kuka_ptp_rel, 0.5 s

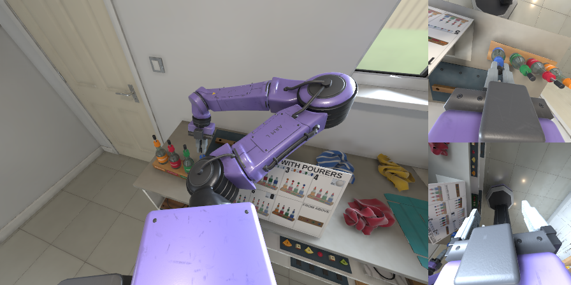R joints 143 19 59 83 104 110 -166, 483 -73 433, 0 0 -100, 0 -100 0, 94. L joints 121 11 -101 137 80 -88 133, 40 487 247, -7 -19 -98, -94 34 0, 13. Torso joints 826. Base. Head 85 46. Camera 57 81 703, 6 69 -72, 100 -9 0

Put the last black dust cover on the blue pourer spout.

R: PTP_REL {A1 0.01, A2 -0.05, A3 0.02, A4 -0.03, A5 0.01, A6 0.03, A7 0.01}
L: PTP_REL {A1 -0.21, A2 0.80, A3 1.77, A4 0.30, A5 0.92, A6 1.71, A7 -1.02}
L: GRIP(0.0)
